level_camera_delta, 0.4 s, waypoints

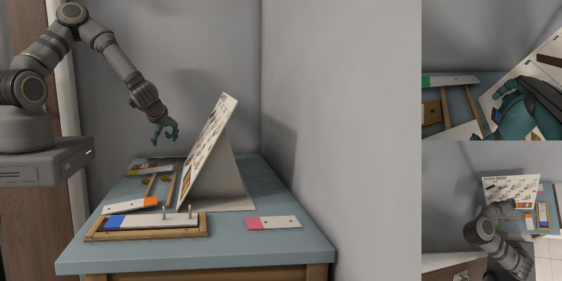R -158 211 1025, -22 93 29, 74 -4 67, 43, tips 12 1 100, 13 77 101, 5 37 62. Base. Camera 1101, -1 20 98, 100 3 0

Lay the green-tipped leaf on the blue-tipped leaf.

R487522614480446504501t500500500i500500500m500500500 B500500500
